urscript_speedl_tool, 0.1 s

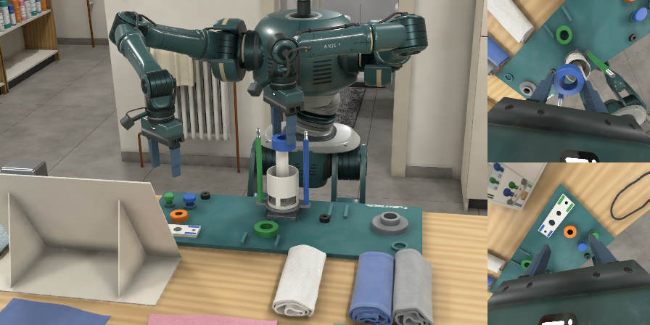R -217 720 1636, 1 100 0, -66 1 75, 73. L 69 647 1628, 0 100 0, -45 0 89, 57. Base. Camera 886, -2 40 92, 100 4 0

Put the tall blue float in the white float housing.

speedl(in_tool([0.000, 0.000, 0.000, 0.00, 0.00, 0.00]), a=5) # right
rq_move(86) # right
speedl(in_tool([-0.043, 0.095, 0.001, 0.00, 0.00, 0.00]), a=5) # left
rq_move(147) # left
set_base([0.000, 0.000, 0.00])
